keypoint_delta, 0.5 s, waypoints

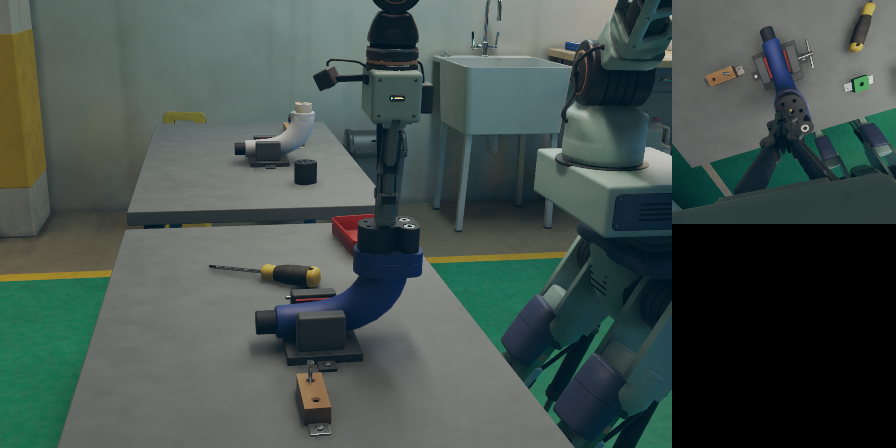R 69 284 949, 0 100 0, -10 0 100, 0. Base. Camera 476, 1 30 95, 100 -2 0

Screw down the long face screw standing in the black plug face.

R500502499494500503501500503 B500500500
